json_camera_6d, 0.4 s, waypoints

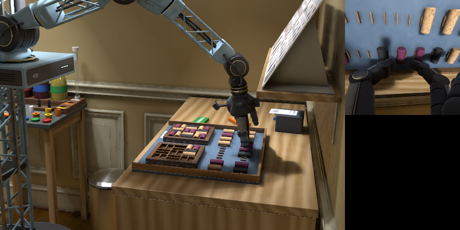R 268 87 1722, 17 93 31, 23 -35 91, 28, tips 0 -27 176, 30 125 157, 0 24 178, -30 124 157. Camera 616, 1 -96 -27
{"arm": {"position": [0.268, 0.087, 1.722], "rotation": [-0.958, 0.082, 0.275, 0.231, -0.348, 0.909], "gripper": 0.028, "thumb": [0.000, -0.027, 0.176], "index": [0.030, 0.125, 0.157], "middle": [0.000, 0.024, 0.178], "ring": [-0.030, 0.124, 0.157]}}

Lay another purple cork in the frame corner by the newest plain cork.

{"arm": {"position": [0.267, 0.111, 1.729], "rotation": [-0.958, 0.085, 0.276, 0.231, -0.347, 0.909], "gripper": 0.028, "thumb": [0.000, -0.026, 0.176], "index": [0.030, 0.125, 0.157], "middle": [0.000, 0.023, 0.178], "ring": [-0.030, 0.124, 0.157]}}
